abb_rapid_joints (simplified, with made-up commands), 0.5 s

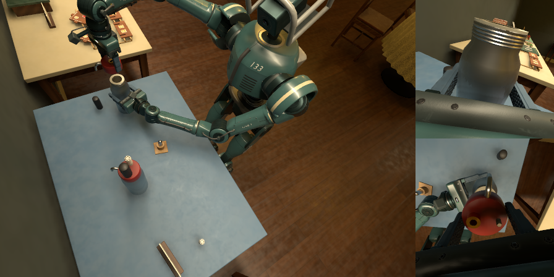R joints 113 36 -104 69 -73 97 -167, 556 -255 1154, 0 0 -100, 32 -95 0, 71. L joints 43 -16 -45 50 97 -25 102, 559 -266 983, 37 -92 -8, -93 -37 -1, 79. Torso joints 444. Base. Camera 625 421 1768, -35 -33 -88, -85 50 15
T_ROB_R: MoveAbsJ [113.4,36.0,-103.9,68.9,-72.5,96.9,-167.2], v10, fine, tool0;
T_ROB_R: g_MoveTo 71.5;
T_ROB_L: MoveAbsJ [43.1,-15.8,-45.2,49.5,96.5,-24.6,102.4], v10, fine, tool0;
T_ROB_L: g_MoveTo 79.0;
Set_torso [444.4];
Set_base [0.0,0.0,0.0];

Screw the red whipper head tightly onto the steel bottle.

T_ROB_R: MoveAbsJ [111.7,37.0,-104.1,70.9,-73.5,94.8,-166.4], v50, fine, tool0;
T_ROB_R: g_MoveTo 60.2;
T_ROB_L: MoveAbsJ [43.0,-15.8,-45.3,49.6,96.4,-24.5,102.6], v10, fine, tool0;
T_ROB_L: g_MoveTo 68.0;
